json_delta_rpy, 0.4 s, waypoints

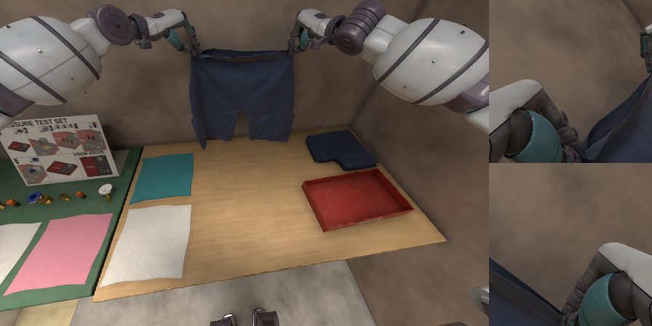R 856 -268 495, 62 17 -76, 74 19 65, 0, tips 19 47 153, 25 64 155, 9 55 78. L 883 89 495, 45 -46 -76, -54 54 -64, 0, tips 20 -47 154, 31 -64 155, 6 -61 154. Base. Camera 157 -9 696, 64 -7 -77, -12 -99 0

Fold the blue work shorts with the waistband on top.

{"right": {"position": {"x": -15.6, "y": -0.1, "z": -13.0}, "rotation": {"roll": -0.4, "pitch": 0.6, "yaw": 0.0}, "thumb": {"thumb_x": 5.4, "thumb_y": 31.1, "thumb_z": -13.1}, "index": {"index_x": 5.8, "index_y": -30.6, "index_z": -15.2}, "middle": {"middle_x": 0.0, "middle_y": 0.0, "middle_z": -0.1}}, "left": {"position": {"x": -15.0, "y": 3.1, "z": -14.0}, "rotation": {"roll": 0.5, "pitch": -0.1, "yaw": 0.0}, "thumb": {"thumb_x": 4.8, "thumb_y": -33.1, "thumb_z": -14.3}, "index": {"index_x": -3.3, "index_y": 23.4, "index_z": -10.9}, "middle": {"middle_x": 0.7, "middle_y": 9.7, "middle_z": -5.0}}, "base": {"forward": 0.2, "left": 0.0, "turn_left": 0.0}}
